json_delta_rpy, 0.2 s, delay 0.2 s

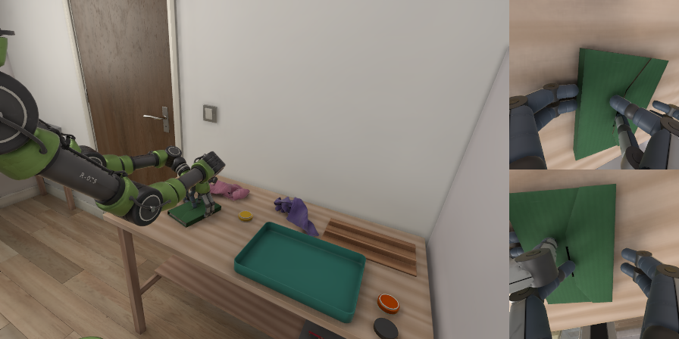R 641 21 793, -1 -1 -100, 7 -100 1, 65, tips 0 -36 142, 12 47 145, -12 46 145. L 670 101 771, 4 -36 -93, 9 -93 36, 41, tips 0 29 130, 12 -28 130, -12 -29 131. Base. Camera 77 -766 1412, 68 61 -41, 68 -73 6

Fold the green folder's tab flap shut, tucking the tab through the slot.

{"right": {"position": {"x": 0.4, "y": -5.7, "z": 14.3}, "grip": 1.00, "thumb": {"thumb_x": 0.0, "thumb_y": 2.0, "thumb_z": 1.0}, "index": {"index_x": 0.0, "index_y": 5.5, "index_z": -0.2}, "middle": {"middle_x": 0.0, "middle_y": 6.1, "middle_z": -0.3}}, "left": {"position": {"x": 0.3, "y": 4.1, "z": 17.5}, "grip": 0.28, "index": {"index_x": 0.0, "index_y": -0.2, "index_z": 1.1}, "middle": {"middle_x": 0.0, "middle_y": -4.3, "middle_z": 1.6}}}
